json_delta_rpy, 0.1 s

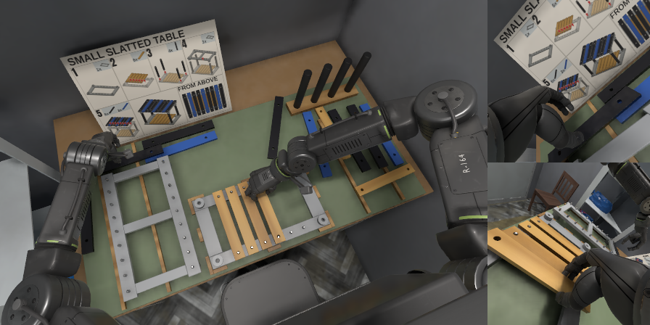R 402 -36 57, -6 1 -100, 7 100 0, 25, tips 12 18 104, 20 55 106, 6 56 105, -8 36 47, -19 36 43. L 655 319 98, 0 0 -100, -100 0 0, 38, tips 13 -14 104, 20 -65 105, 6 -64 105, -9 -34 55, -19 -34 49. Base. Camera 211 103 847, 35 -15 -92, -35 -94 2

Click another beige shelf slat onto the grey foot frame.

{"right": {"position": {"x": -0.4, "y": -0.3, "z": -2.2}, "rotation": {"roll": 1.8, "pitch": 0.4, "yaw": 0.0}, "grip": 0.12}}
